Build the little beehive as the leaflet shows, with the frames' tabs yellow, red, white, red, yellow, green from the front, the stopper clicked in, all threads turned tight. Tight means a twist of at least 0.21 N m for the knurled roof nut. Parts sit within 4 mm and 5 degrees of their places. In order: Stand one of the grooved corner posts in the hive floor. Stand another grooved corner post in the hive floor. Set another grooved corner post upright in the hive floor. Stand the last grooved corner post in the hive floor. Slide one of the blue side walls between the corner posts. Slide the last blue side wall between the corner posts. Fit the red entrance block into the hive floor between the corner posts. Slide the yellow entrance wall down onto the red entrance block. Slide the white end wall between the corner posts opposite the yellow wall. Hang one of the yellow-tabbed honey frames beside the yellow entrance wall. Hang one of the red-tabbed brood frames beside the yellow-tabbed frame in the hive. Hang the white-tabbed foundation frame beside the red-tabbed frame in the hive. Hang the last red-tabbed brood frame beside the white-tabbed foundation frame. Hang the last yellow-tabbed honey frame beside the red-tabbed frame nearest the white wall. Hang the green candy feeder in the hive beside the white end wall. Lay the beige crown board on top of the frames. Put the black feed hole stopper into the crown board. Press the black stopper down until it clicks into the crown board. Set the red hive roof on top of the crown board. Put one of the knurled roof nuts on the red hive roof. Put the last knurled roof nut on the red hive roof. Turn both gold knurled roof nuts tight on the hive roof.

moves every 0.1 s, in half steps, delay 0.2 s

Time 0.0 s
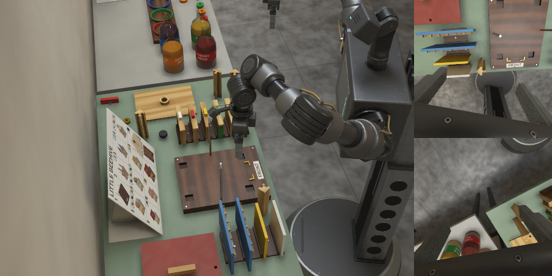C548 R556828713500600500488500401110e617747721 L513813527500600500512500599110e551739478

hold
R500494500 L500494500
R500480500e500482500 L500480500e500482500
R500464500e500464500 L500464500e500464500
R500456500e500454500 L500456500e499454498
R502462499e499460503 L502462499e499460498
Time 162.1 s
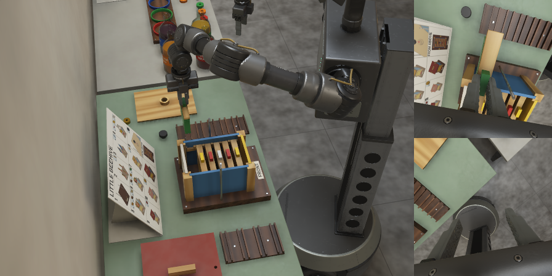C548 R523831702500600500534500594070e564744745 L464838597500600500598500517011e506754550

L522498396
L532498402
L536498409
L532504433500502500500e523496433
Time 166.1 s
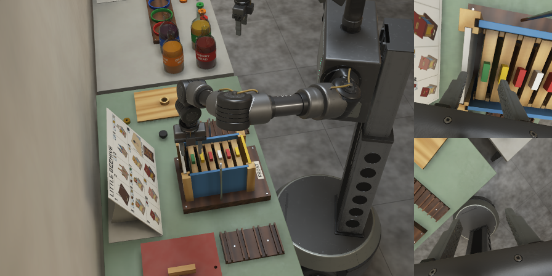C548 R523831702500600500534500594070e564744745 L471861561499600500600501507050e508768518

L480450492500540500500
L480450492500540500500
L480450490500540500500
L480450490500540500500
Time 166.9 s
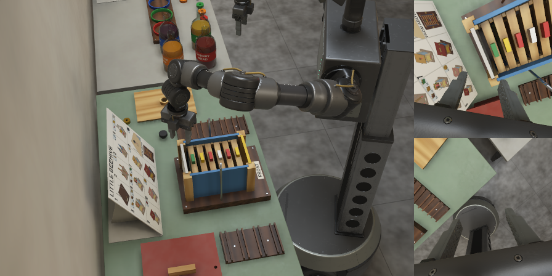C548 R523831702500600500534500594070e564744745 L462838557500600500587500450050e512752524

L491474495498520501500
L496488495498510501500
L499494498500504500500
hold
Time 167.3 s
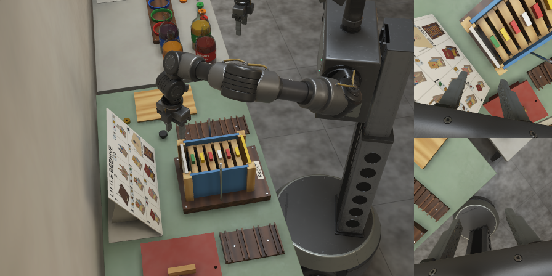C548 R523831702500600500534500594070e564744745 L460831556500600500575500434050e513748526

L500500500
hold
hold
B502500504
B507500513
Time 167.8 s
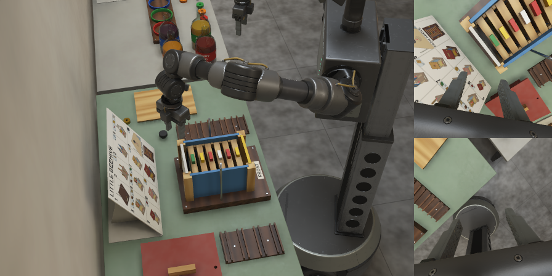C548 R523831702500600500534500594070e564744745 L459831556500600500575500434050e513748526

B514500528
R494500496 L496502495 B521501542
B528501555
L496504493 B534502564
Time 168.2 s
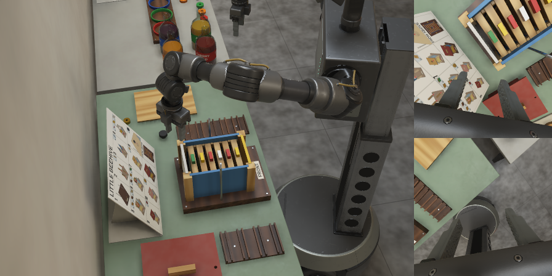C548 R518831700499600500531500595070e557744743 L460830551500600500577500436050e513748523

B537502571
R499500498 B540503576
L501500497 B540503576
B540503576
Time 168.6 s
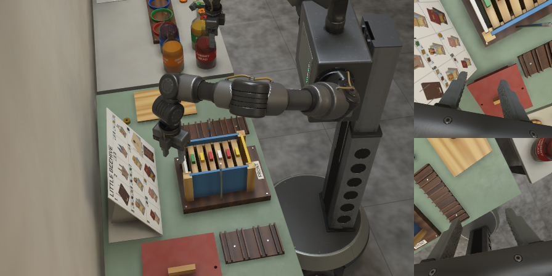C548 R490831680500600500513500599070e521744731 L460831524500600500587500451050e518748505

B536503569
B533502562
L504498503 B527502551
R504498505 L503496505 B521501540
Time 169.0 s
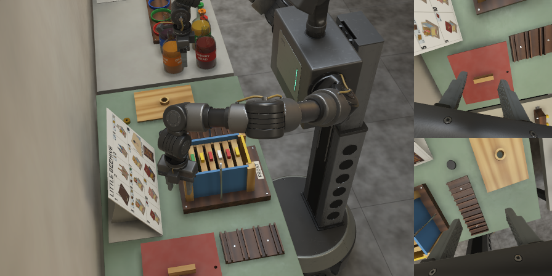C548 R462831651500600500492500600070e482744707 L466831491500600500596500471050e528748487

B514501527
R504498505 L500496504 B506501512
R504500507 L501498506
hold
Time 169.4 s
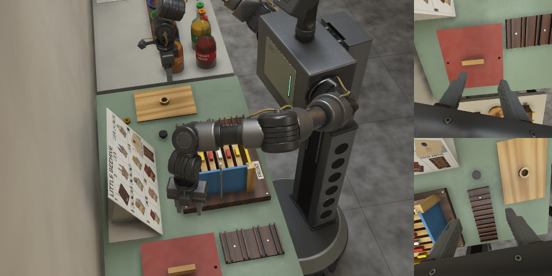C548 R449831631500600500479500598070e461744689 L473831474500600500599500484050e535748477

L502496504
hold
hold
hold
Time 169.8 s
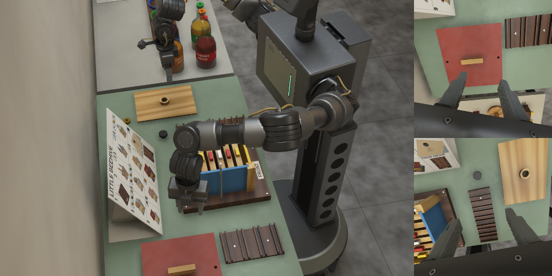C548 R450831633500600500479500598070e462744690 L474831475500600500599500484050e535748477

hold
hold
hold
hold
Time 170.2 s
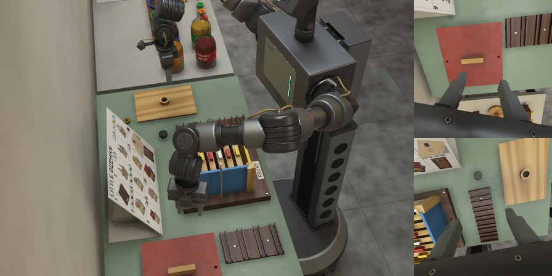C548 R450831632500600500479500598070e462744690 L474831474500600500599500484050e535748477

R497520512 B500500500
R494542528
R489566546500502500500
R483578557
